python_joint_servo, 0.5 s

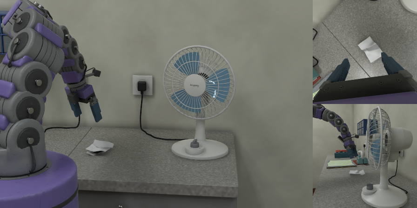R joints 20 12 -36 16 49 15 -155, 636 167 141, 36 -8 -93, -23 -97 -1, 94. Torso joints 144. Base. Camera -923 -821 638, 88 40 -24, 42 -91 0
arm.servo_j([0.351, 0.203, -0.627, 0.282, 0.863, 0.266, -2.700])
arm.gripper.move(0.094)
torso.move(0.144)
base.move(0.000, 0.000, 0.000)

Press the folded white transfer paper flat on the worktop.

finish()
